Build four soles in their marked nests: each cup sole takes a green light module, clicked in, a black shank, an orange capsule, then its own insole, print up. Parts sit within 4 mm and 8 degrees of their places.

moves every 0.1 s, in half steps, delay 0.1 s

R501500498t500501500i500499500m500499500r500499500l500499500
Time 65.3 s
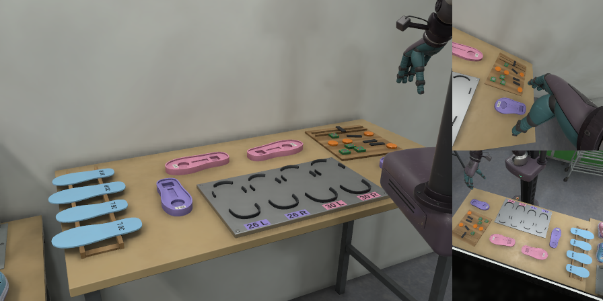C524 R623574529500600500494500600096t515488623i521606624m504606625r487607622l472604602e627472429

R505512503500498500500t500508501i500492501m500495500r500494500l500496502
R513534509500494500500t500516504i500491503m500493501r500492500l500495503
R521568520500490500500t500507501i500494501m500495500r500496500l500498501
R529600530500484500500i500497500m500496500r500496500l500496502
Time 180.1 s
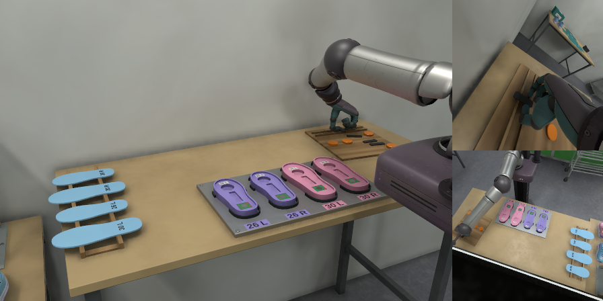C524 R602638607500600500597500526010t518529607i518564608m506543574r490540566l478539559e573554514

Rt500503500i501495500
Rt500503500i501495500
Ri500495500
Rt500500499i500498499m500500499r500500499
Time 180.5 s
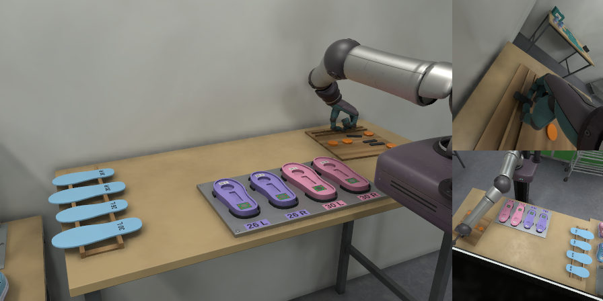C524 R602638607500600500597500526004t517532607i519559608m506543574r490540566l478539559e573554514

Rt501503497i501497497m500500497r500500497l501501498
hold
R501486498t500505498i501495498m500500497r500500497l501500497
R500462496t499504499m500500497r500500497l500500498
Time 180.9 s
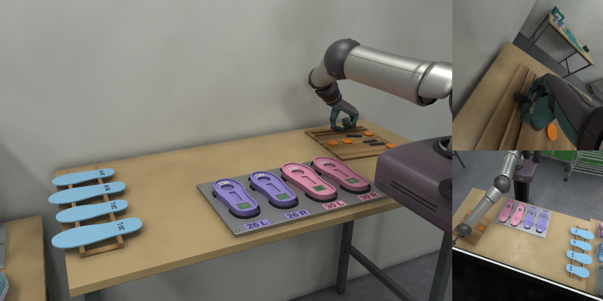C524 R602638607500600500597500526004t518532606i519559608m506543572r490540564l479540558e573554514

R496444475500498500500m500500497r500500497l500500498
R488442434500496500500m500500497r500500497l500500498
R478454395500494500500
R472472368500494500500m500500497r500501498l500501498
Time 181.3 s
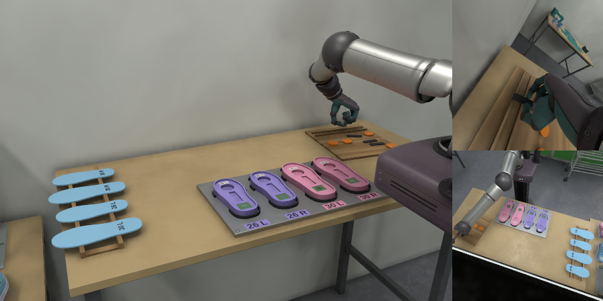C524 R602631604500600500596500526004t517532607i519559609m506543568r490540560l479540555e569548511

R470486358498494499500
R472496355498494499500
R472500355498494499500t501504497m500501499r500501499l500501499e435452389
R470500354500494500500e443454387
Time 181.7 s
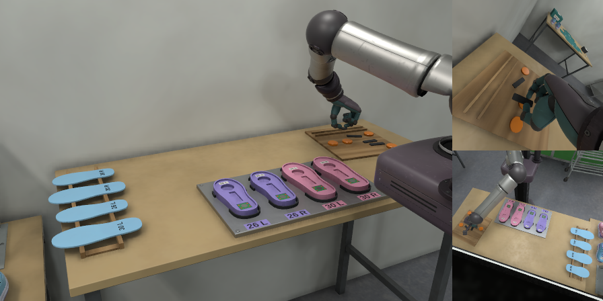C524 R596628583500600500595500530004t517532607i519559609m506543565r490541559l478541553e556534495

R470498354500494500500
R472498355500494500500
R472498355498494499500
R471500357498494499500
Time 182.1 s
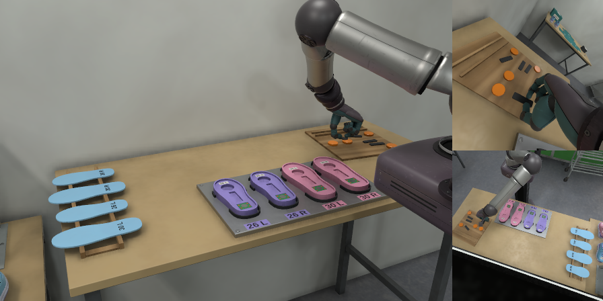C524 R591628559500600500594500533004t518532607i519559609m506544565r490542558l478541552e548527476

R471500357498494499500
R471500357
R471500357500494500500
R472504359500494500500
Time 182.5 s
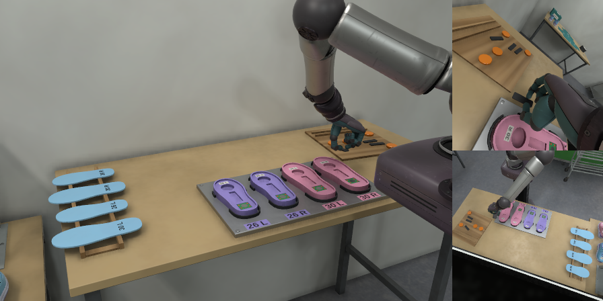C524 R586628536500600500593500536004t518532607i519559609m506544565r490542558l478541552e544521457

R476510377
R484522409498496499500
R491526445
R496526475
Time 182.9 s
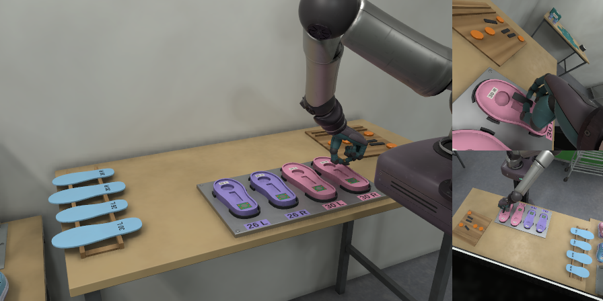C524 R581629516500600501592499539004t518532607i519559609m506544565r490542558l478541552e544518438

R499518490
R502508496499500502500
R503502499
hold
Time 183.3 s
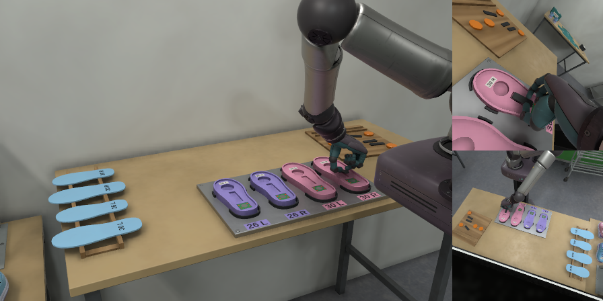C524 R580633513501600500592499540004t518532607i519559609m506544565r490542558l478541552e543520437

hold
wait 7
R502502501
R502506501
R502510501
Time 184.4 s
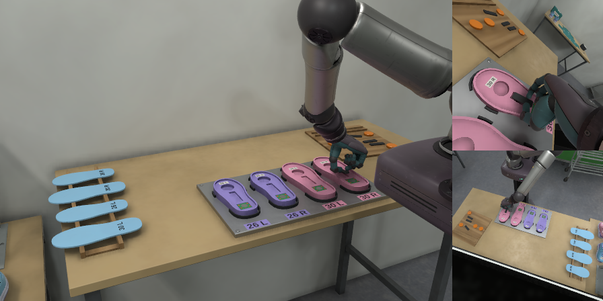C524 R580633513500600500592500540004t518532607i519559609m506544565r490542558l478541552e543520437

R503512499
hold
hold
hold
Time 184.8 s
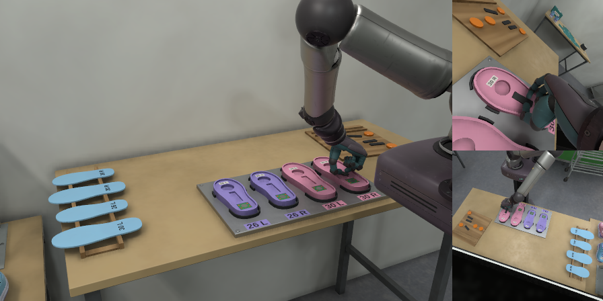C524 R580635513500600500592500540004t518532607i519559609m506544565r490542558l478541552e543521438

hold
hold
Rt500502499i500497498
Rt501500500i500499500
Rt500498500i500502500
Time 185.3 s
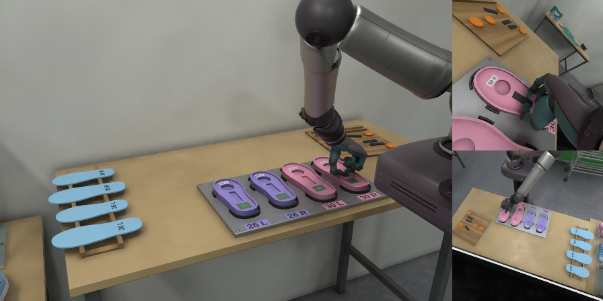C524 R580635513500600500592500540004t518532607i519559609m506544565r490542558l478541552e542521438

Rt500495501i500504500
Rt500497500i500506500m500500502r500500501l500499501
Rt500500499r500500502
Ri499503500l500500501
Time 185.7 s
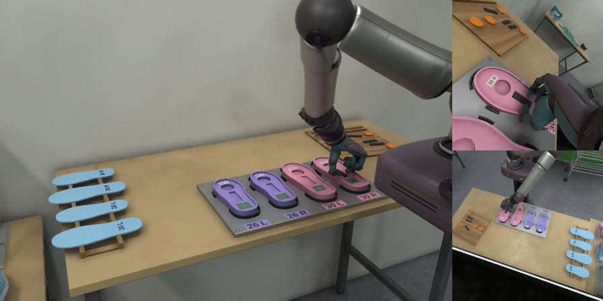C524 R580635513500600500592500540010t518529607i519562608m506544565r490541558l478541553e542521438

hold
R504490502t499497500i499503499m500499504r500499503l500500502
R505470507500498500500m500499505r500499504
R513456530500490500500m500500505r500499505l501498503
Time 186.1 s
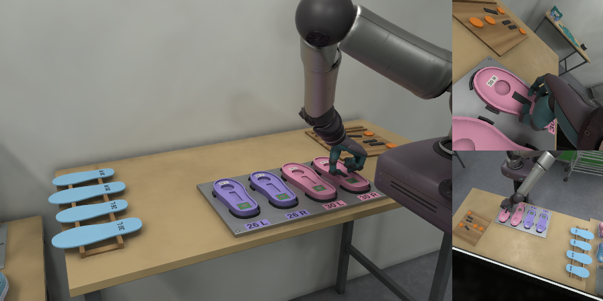C524 R580634513500600500592500540012t518528606i518566608m506544569r490541561l478541555e543521438

R526458564500478500500m500500504r500500502l501498503
R539470599500464500500r500500502l501499503
R548484622500456500500i500499500
R550492630502454501500l500500502
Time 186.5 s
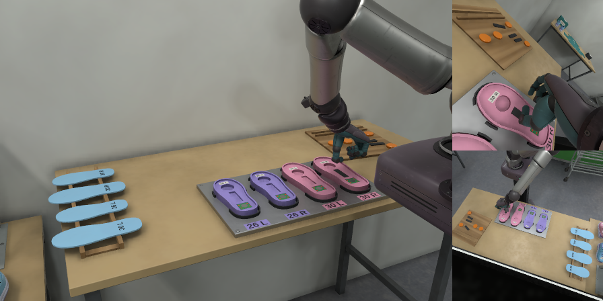C524 R584628524500600499586500551014t517527606i517568608m506543574r490540565l479539558e545516443

R550496630502452501500
R550498630502452501500
R552498631502452501500
R552498631502452501500
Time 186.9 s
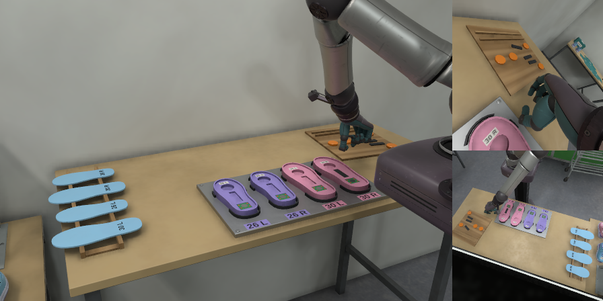C524 R592628545500600499570501572013t517527606i517567608m506543574r490540566l479539560e551513464

R551498632502452501500
R552498631502452501500
R550498630502452501500
R552500631502452501500
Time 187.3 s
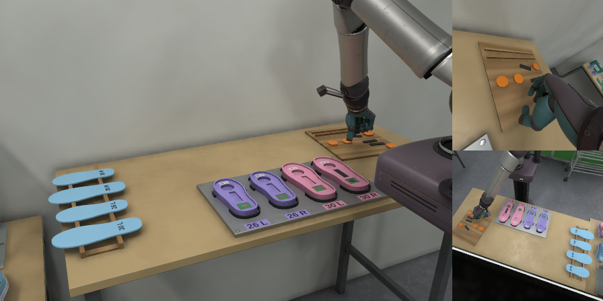C524 R599628563500600499552501586013t517527606i517567608m506543574r490540566l479539560e565509486

R549500632502454501500
R549506627502454501500
R546520621502454501500
R539534596502460501500
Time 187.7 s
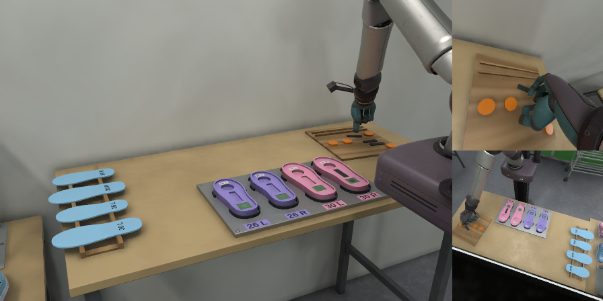C524 R608629587501600499524501597013t517527606i517567608m506543574r490540566l479539560e589507504

R527542563502470501500
R513542530502482501500
R502534508
R499520502
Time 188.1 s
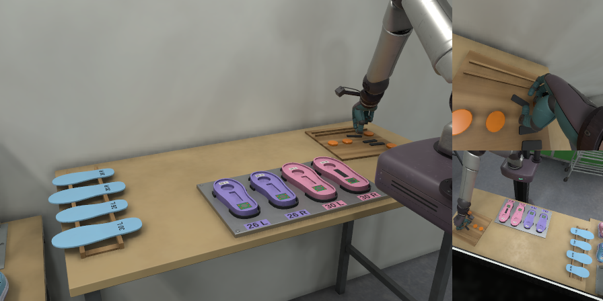C524 R612635597501600500508500600013t517527606i517567608m506543574r490540566l479539560e609513514

R499510497
hold
R501500498
hold
hold
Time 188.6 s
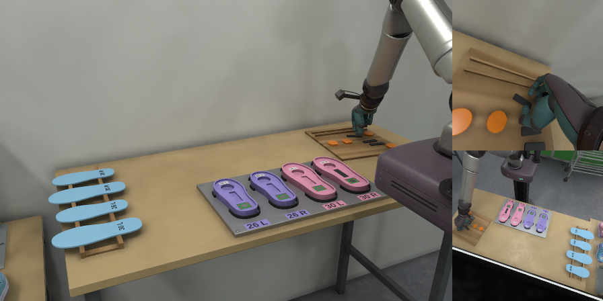C524 R612637597501600500508500600013t517527606i517567608m506543574r490540566l479539560e609515516

hold
hold
R499498497
hold
hold
R499498497
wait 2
R501502498
R501506498
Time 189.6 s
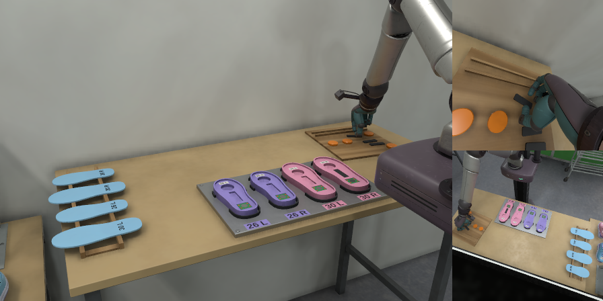C524 R612637597501600500508500600013t517527606i517567608m506543574r490540566l479539560e609515516

R501510498
R499512497
R499510497
Rt500505500i500495500
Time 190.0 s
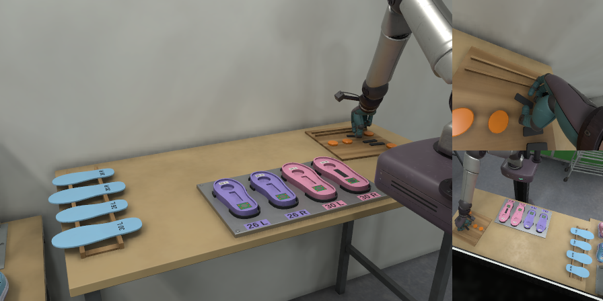C524 R612639597501600500508500600013t517527606i517567608m506543574r490540566l479539560e609516516

R501502498
Ri501495500
Rt500502500i501495500
Ri501495500
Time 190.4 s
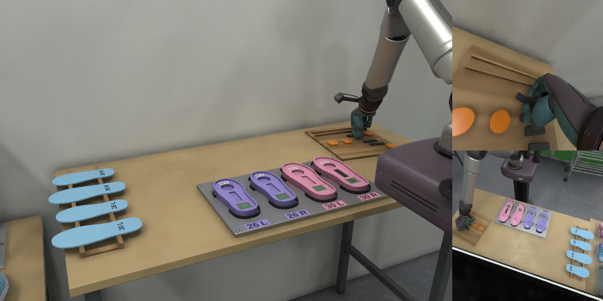C524 R612640597501600500508500600007t517531607i518562608m506543574r490540566l479539560e608517517

Rt500502500i500495500
Rt500499499i500499499
R501500498t500502498i500498498m500500499r500500499l500501499
R501496498t501503498i501497498m500500497r500500497l501500497
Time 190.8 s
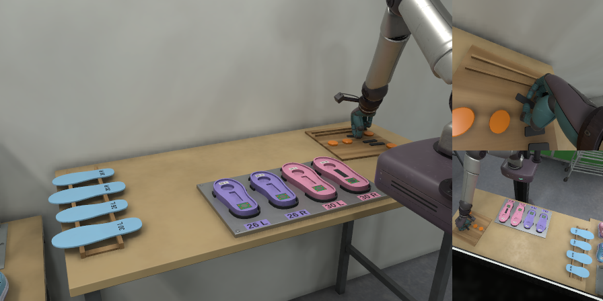C524 R612639597501600500508500600004t517531607i518558608m506543574r490540566l479539560e608517516

R501474498t501504498i501496498l501500497
R498452495500496500500m500500497r500500497l501500497
R485436474500480500500t500503498m500500497r500500497l500500498
R468436446499462502500m500500497l500500498
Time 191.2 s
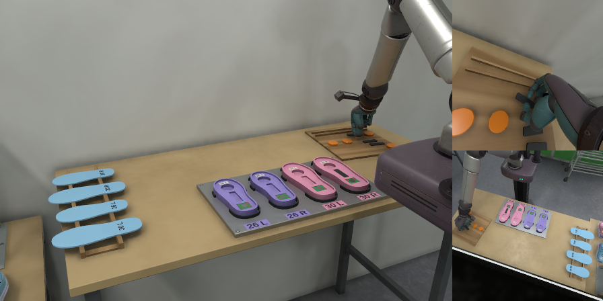C524 R612637597501600500507500600004t518532606i519559608m506543571r491540562l479539556e609515515

R453450420499448502500m500500497r499500497l500500498
R442468405499438502500
R436484397500434500500m500500497r500501498l500501498
R432494395502434501500
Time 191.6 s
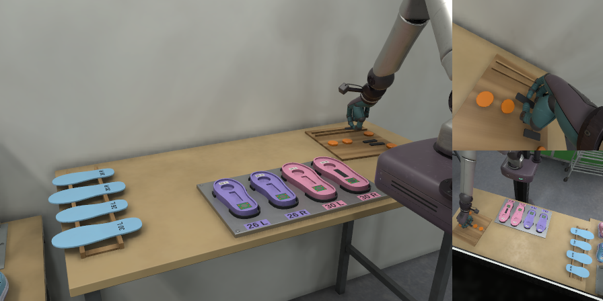C524 R606628587501600500484501599004t518532607i519559608m506544567r490540559l479539554e621505509

R432498395502434501500
R432500395499434502500t499503498m500501499r499501499l500501499
R432500395499432502500
R435498394499432502500
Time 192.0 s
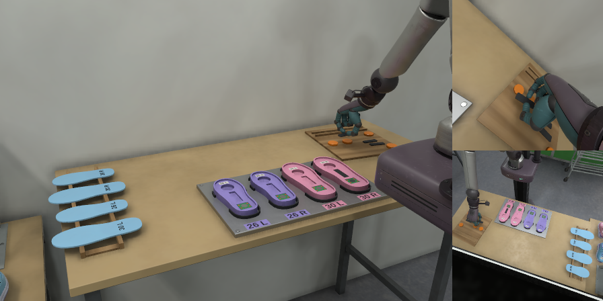C524 R595628570501600500449500586004t518532607i519559608m506544564r490541558l478540552e634502506

R435498394499434502500
R435498394499434502500
R434498396499434502500e605574505
R434498396499434502500e597586510
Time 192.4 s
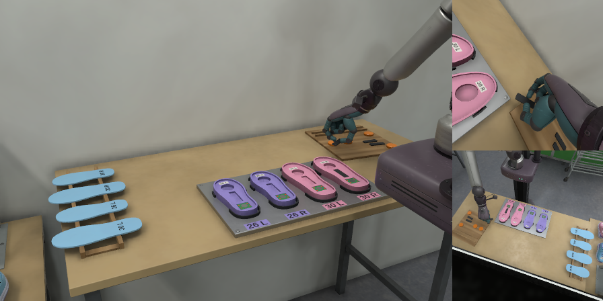C524 R584628554501600500422501562004t518533607i519559608m506544564r490542557l478541552e650507505

R434498396499434502500e581590514
R434498396499434502500e559590521
R435498394499434502500e538586526
R435498394499434502500e518580530
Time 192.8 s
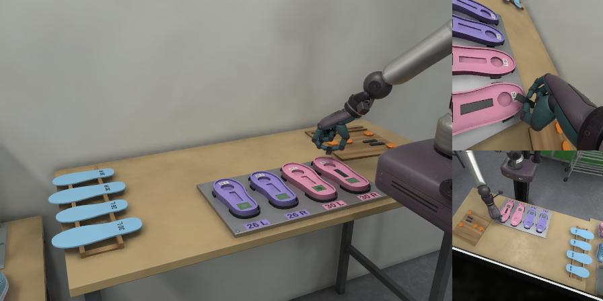C524 R573628537501600500404501529004t518533607i519559608m506544564r490542557l478541552e663520506

R435500394500434500500e501574535
R435500394500434500500e481568540
R436504397500436500500
R440508401499438502500
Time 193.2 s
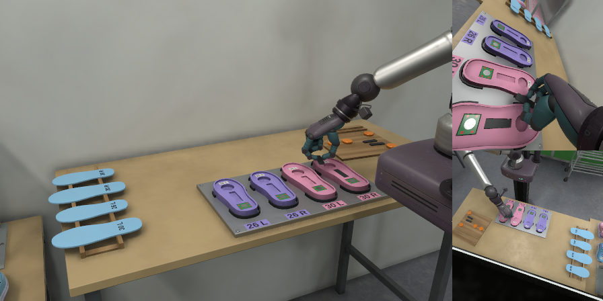C524 R563628521500600501400500493004t518533607i519559608m506544564r490542557l478541552e664531512

R452516421499450502500
R468524446499464502500
R483524473500478500500
R493522487
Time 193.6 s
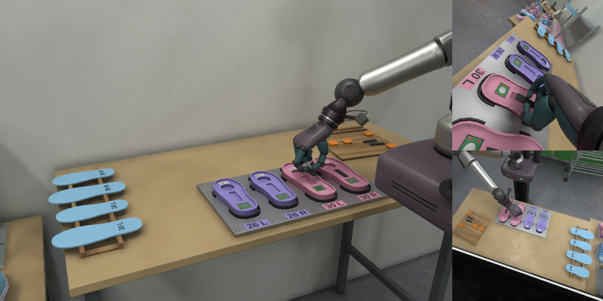C524 R554630507500600501407500464004t517533607i519559608m506544564r490542557l478541552e658540518

hold
hold
hold
hold
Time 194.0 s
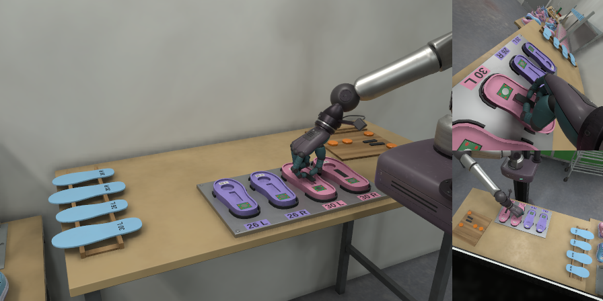C524 R553633506500600501409500459004t517533607i519559608m506544564r490542557l478541552e656542519

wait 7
R503502499500504500500
R504506500500508500500
R505510498
R503512499
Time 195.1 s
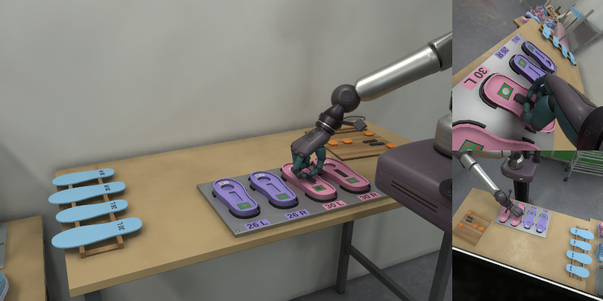C524 R553634506500600500408500461004t517533607i519559608m506544564r490542557l478541552e656542519

R501508498500502500500
hold
hold
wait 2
Rt500501499i500498499
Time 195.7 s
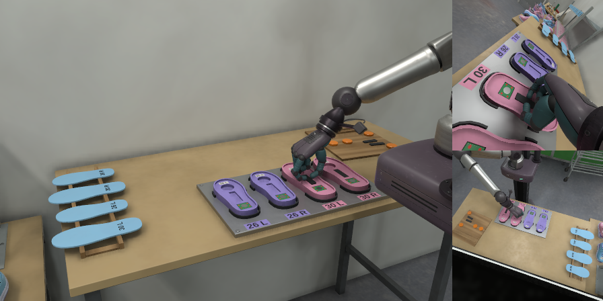C524 R554635506500600500407500463004t517533607i519559608m506544564r490542557l478541552e656542519

Rt499500500i500499500
Rt500498500i500502500
Rt500496500i500504500
Rt500497500m500500501r500500501l500500501
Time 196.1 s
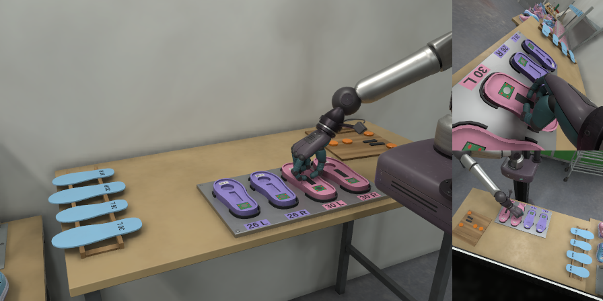C524 R554635506500600500407500463006t517531607i519560608m506544564r490542557l478541552e656542519

Rt500499500m500499505r500500503l500499504
R503488499t499491501i498512499m500500506r500499503
R507468504t499491500i497514499m500500506l500500503
R528456520500504500500i498510499m500500505r500500502l501500502e545490477
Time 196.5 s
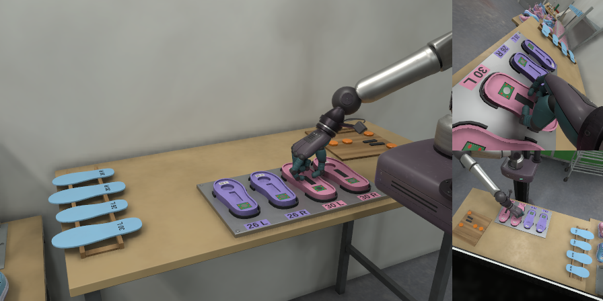C524 R554634506500600500407500463018t517524607i517570608m506544569r490541560l478540555e656541519

R559458546500512500500i500502500r500500502e577498460
R587472570500518500500m500500502r500500502l500500502e598510446
R603484583500522500500r500500502l500500502e601518439
R609494589500522500500i500499500r500500502
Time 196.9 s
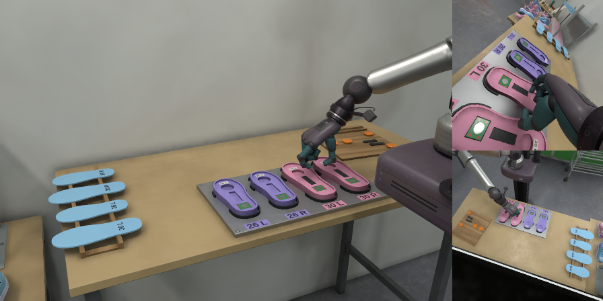C524 R563628514500600500405500469024t516520607i517575607m506544574r490541563l478540558e665540514

R610496590500522500500r500500502
R610500590500522500500r500500502l501499501
R610498590500522500500
R610500590500522500500e556524447
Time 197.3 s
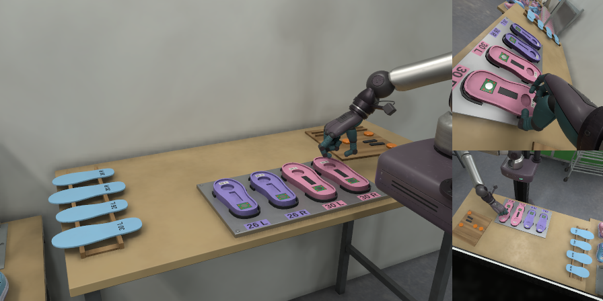C524 R580628528500600500402500481024t516520607i517574607m506544574r490541565l478540559e680544504

R610500590500522500500e550524450
R610500590501522498500e538522459
R610498590501522498500e531516464
R609498589501522498500e525518470
